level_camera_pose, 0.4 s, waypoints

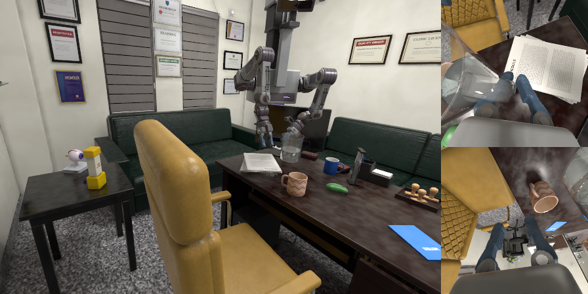R 262 336 1074, 20 91 -37, 89 -1 46, 34. L 398 357 1244, -66 72 -21, -5 24 97, 5. Base. Camera 578, 1 32 95, 100 -4 0
R565584519520591463589499546034 L599589561434572479495524597005 B500500500

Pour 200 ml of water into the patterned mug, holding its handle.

R568588518528588462581498558034 L600592561434574483500522598000
